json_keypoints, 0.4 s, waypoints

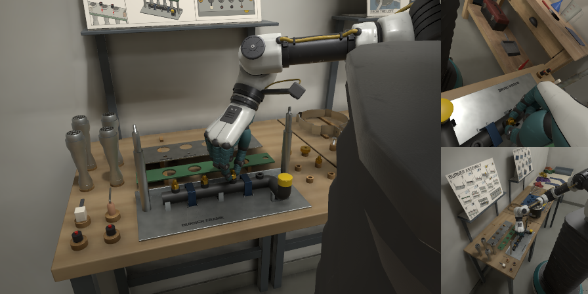R 318 -361 57, -1 0 -100, 42 91 -1, 2, tips 14 35 124, 16 59 125, 6 44 70, -10 40 62, -21 39 56. Base. Camera 162 185 393, 28 -85 -44, -95 -30 -2
{"arm": {"points": [318.4, -360.6, 177.1, 313.0, -371.0, 57.2, 322.1, -351.3, 57.1], "thumb": [14.2, 34.7, 123.6], "index": [15.7, 59.2, 125.0], "middle": [6.5, 43.5, 70.1], "ring": [-9.6, 40.1, 62.0], "little": [-20.9, 39.4, 56.0]}, "base": [0.0, 0.0, 0.000]}

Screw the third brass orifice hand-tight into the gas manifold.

{"arm": {"points": [317.6, -360.3, 178.0, 308.9, -364.7, 58.0, 327.5, -356.2, 58.0], "thumb": [16.2, 42.9, 121.4], "index": [17.7, 49.2, 122.0], "middle": [6.5, 43.6, 66.1], "ring": [-9.6, 40.1, 58.1], "little": [-20.9, 39.4, 54.0]}}
